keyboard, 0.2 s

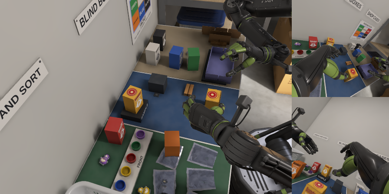R 239 583 631, -88 37 -30, -39 -92 0, 47, tips 15 4 124, 15 89 126, 6 43 74, -10 40 66, -21 39 60. L 145 587 473, 30 49 82, 93 1 -36, 72, tips 15 -3 124, 21 -90 125, 4 -90 126, -13 -91 122, -28 -92 108. Base. Camera 789, -6 75 65, 100 7 0

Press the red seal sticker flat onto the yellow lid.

R> x1 L> d1 r3 s6 x1
